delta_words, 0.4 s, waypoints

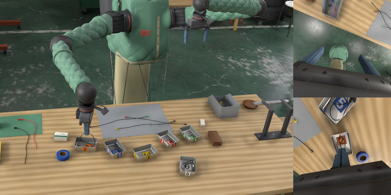R -192 1035 1369, 0 100 1, -2 1 -100, 2. L 328 779 1921, 0 100 0, -92 0 -39, 110. Camera 1123, 4 52 85, 100 -8 0

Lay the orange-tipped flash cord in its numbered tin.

R down 34 away 1 ccw 52 open 2 L right 0 tipaway 0
